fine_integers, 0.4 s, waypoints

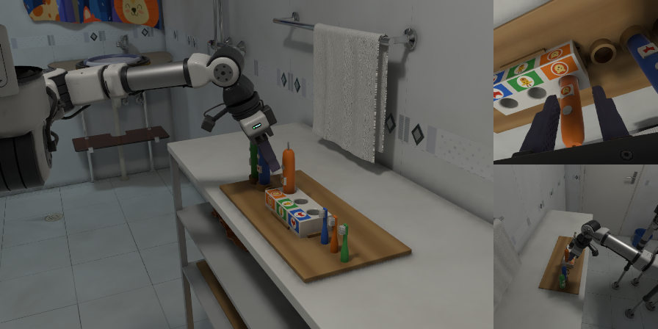R 757 -9 116, 32 -20 -92, 54 84 0, 37. Camera 16 -715 507, 64 68 -36, 71 -70 -4
75656,-888,11625,7726,26511,-1520,3675

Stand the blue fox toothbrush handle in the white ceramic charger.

75907,6066,15834,4149,27111,-927,3675
